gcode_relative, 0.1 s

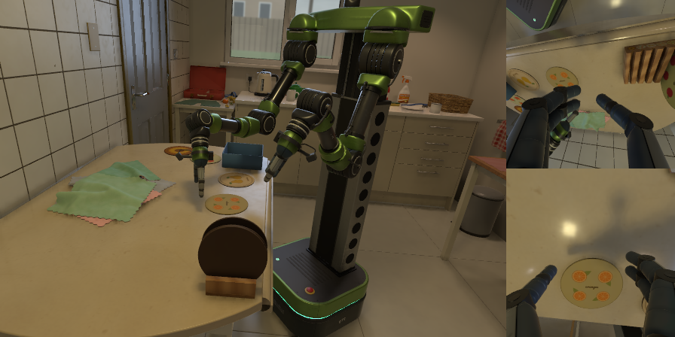R 664 -5 857, -1 -1 -100, -33 -95 1, 100, tips 0 -59 146, 12 58 146, -12 58 146. L 571 290 1001, 18 -40 -90, 77 62 -12, 22, tips 0 17 147, 12 -22 147, -12 -22 147. Base. Camera 1073 967 1342, -51 -78 -36, -85 52 6

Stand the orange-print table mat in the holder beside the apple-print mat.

T1 G91 G1 X-0.4 Y0.1 Z-0.7
T2 G91 G1 X-1.1 Y-4.0 Z-2.7 A-0.7 B-0.2 C0.0 S28.5
T2 M100 (thumb) 0.0 7.9 -0.5
T2 M100 (index) 0.0 -2.1 -0.1
T2 M100 (middle) 0.0 -2.1 -0.1
